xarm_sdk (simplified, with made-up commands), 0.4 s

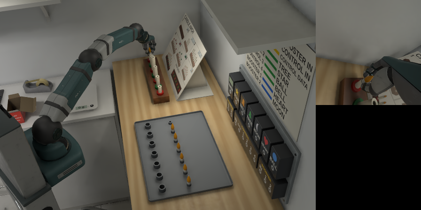R 816 252 99, 7 2 -100, 95 30 7, 14, tips 15 33 124, 24 65 126, 6 58 124. Base. Camera -260 -1078 1131, 49 59 -64, 73 -68 -7
arm.set_servo_cartesian([815.8, 251.5, 99.0, 176.0, 0.0, 107.4])
arm.set_gripper_position(122)
arm.move_thumb(14.7, 32.8, 123.8)
arm.move_index(24.2, 64.9, 126.2)
arm.move_middle(5.7, 58.2, 123.7)
base.move(0.0, 0.0, 0.0)

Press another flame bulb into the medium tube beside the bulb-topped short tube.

arm.set_servo_cartesian([815.9, 251.9, 109.9, 176.0, 0.0, 107.4])
arm.set_gripper_position(219)
arm.move_thumb(14.7, 26.9, 124.8)
arm.move_index(24.2, 67.4, 125.3)
arm.move_middle(6.7, 66.3, 125.0)
base.move(-0.1, -0.1, 0.0)
